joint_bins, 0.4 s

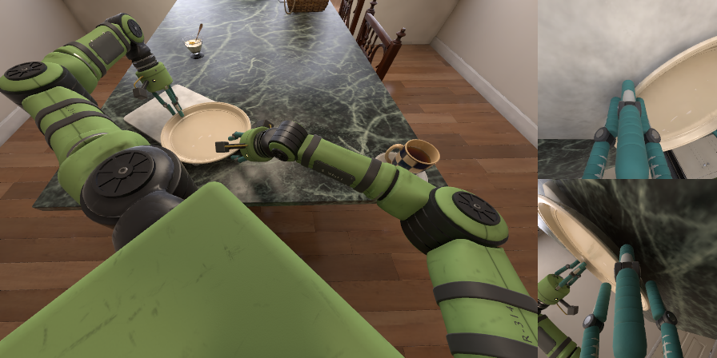R joints 77 -19 -93 83 -113 41 -76, 295 364 37, -4 76 -65, 4 -65 -76, 52. L joints 88 100 -90 63 106 -97 30, 259 640 33, 4 -29 -96, 91 -38 15, 18. Torso joints 520. Camera 99 47 453, 37 36 -86, 69 -72 0

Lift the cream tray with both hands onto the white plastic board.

146 148 145 160 138 144 138 138 127 133 128 119 130 130 134 0 128
